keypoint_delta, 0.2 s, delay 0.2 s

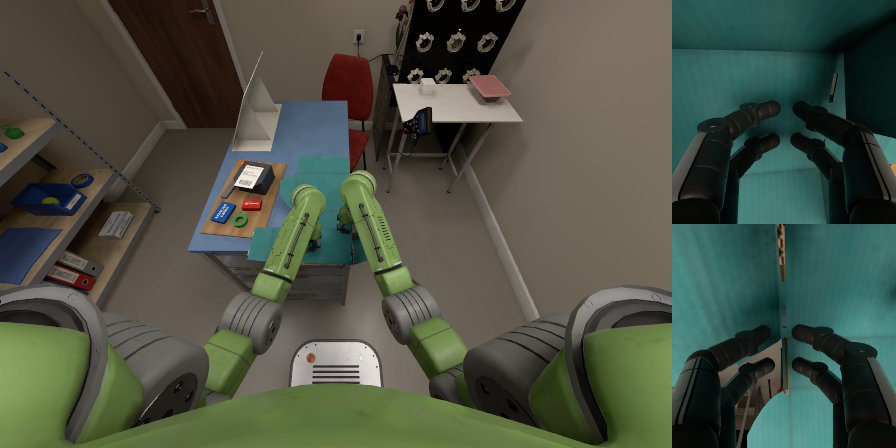R 57 672 420, 0 99 17, -100 0 2, 18, tips 19 -19 145, 18 15 144, -18 15 144, -18 -18 145. L -108 714 373, -14 99 1, -99 -14 2, 10, tips 18 15 147, 18 -11 145, -18 -11 145, -18 15 147. Base. Head 0 57. Camera 1571, 0 84 54, 100 0 0

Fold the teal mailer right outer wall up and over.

R499519499510500502490500502t500497501i500507502m500507502r500496502 L500507499492498500505500499t500500500i500493503m500493503r500500500 B500500500
